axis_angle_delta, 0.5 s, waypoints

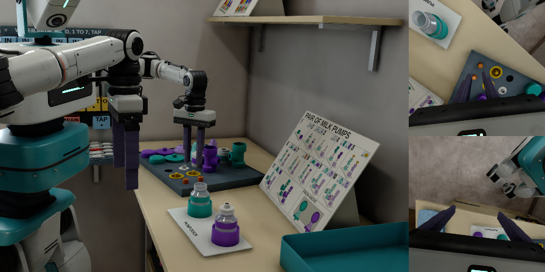R 355 -162 227, 0 0 -100, -57 82 1, 128. L 365 351 103, 0 0 -100, -97 23 0, 32. Base. Camera 714 -959 529, -23 94 -25, 97 24 3

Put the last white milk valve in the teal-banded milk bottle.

right position: 0.0 0.0 0.0; rotation: -0.77 -0.64 -0.04 0.1
left position: -6.7 12.3 -3.2; rotation: 0.00 0.01 1.00 19.1
base: 0.0 0.0 0.0
